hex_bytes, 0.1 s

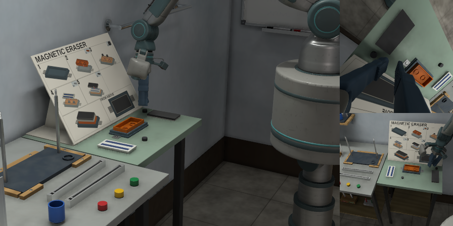R -81 635 1873, -1 97 -25, -1 -25 -97, 21. Camera 691, 1 34 94, 100 -2 0

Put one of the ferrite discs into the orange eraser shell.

7F674D7D47C5790954C4E
